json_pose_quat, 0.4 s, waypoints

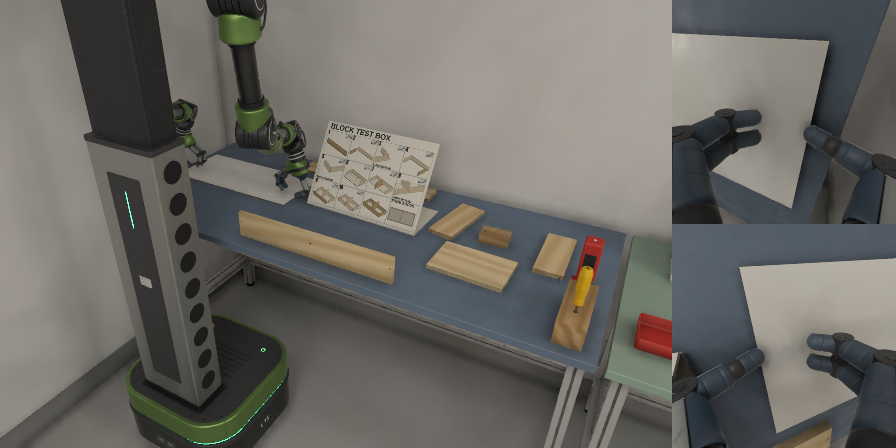R 440 -88 12, -1 33 -94, 1 94 33, 41, tips 0 -28 129, 12 30 131, -12 30 131. L 444 378 12, 0 -33 -94, 1 94 -33, 40, tips 0 28 127, 12 -30 131, -12 -30 131. Base. Camera -997 -1123 905, 75 44 -50, 50 -86 -1
{"right": {"position": [0.440, -0.088, 0.012], "rotation": [0.004, -0.004, -0.986, -0.167], "gripper": 0.041, "thumb": [0.000, -0.028, 0.129], "index": [0.012, 0.030, 0.131], "middle": [-0.012, 0.030, 0.131]}, "left": {"position": [0.444, 0.378, 0.012], "rotation": [0.001, 0.003, 0.986, -0.169], "gripper": 0.040, "thumb": [0.000, 0.028, 0.127], "index": [0.012, -0.030, 0.131], "middle": [-0.012, -0.030, 0.131]}, "base": [0.000, 0.000, 0.000]}

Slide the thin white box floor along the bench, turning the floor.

{"right": {"position": [0.440, -0.092, 0.040], "rotation": [0.002, -0.002, -0.985, -0.172], "gripper": 0.020, "thumb": [0.000, -0.017, 0.125], "middle": [-0.012, 0.030, 0.130]}, "left": {"position": [0.443, 0.382, 0.039], "rotation": [-0.001, 0.003, 0.985, -0.173], "gripper": 0.019, "thumb": [0.000, 0.017, 0.125]}}
